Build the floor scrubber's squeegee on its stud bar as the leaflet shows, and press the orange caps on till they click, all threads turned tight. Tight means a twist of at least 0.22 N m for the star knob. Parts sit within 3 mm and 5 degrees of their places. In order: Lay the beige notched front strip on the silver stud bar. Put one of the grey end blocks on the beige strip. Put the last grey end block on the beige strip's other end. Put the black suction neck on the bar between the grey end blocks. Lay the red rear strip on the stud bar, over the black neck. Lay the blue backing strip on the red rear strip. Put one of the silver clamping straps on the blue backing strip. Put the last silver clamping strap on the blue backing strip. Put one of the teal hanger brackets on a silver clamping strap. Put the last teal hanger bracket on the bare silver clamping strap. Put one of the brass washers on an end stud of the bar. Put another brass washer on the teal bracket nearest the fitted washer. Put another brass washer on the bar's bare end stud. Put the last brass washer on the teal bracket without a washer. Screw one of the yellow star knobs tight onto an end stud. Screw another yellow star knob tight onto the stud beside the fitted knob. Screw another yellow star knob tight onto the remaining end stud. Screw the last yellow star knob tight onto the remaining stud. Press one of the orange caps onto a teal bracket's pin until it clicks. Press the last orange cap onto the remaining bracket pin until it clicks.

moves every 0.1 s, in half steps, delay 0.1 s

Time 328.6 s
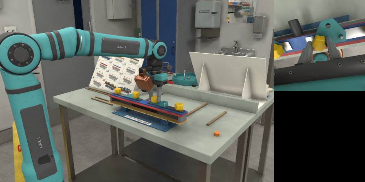C516 R522586516500600500576500435035

R497496500500500500510
R497496500500500500509
hold
hold
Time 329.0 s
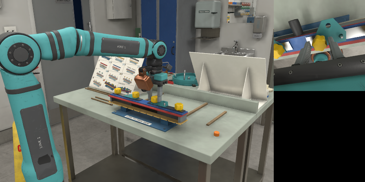C516 R522586516500600500576500435044

R499498498500492500500
R499498498500454500500
R499498498500408500500
R499498498500374500500
R497498499500358500500
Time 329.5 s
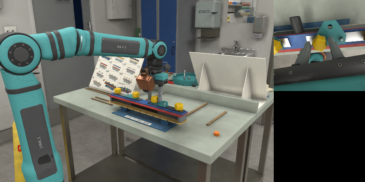C516 R522586516500600500583500445044

R497498499500354500500
R498498498500352498500
R498498498500352498500
R498498499501354498500
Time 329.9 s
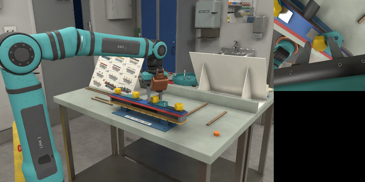C516 R522586516499600500595501530044

R498496499500354500500
R499496499500354500500
R499498498500352500500
R497498499500352500500
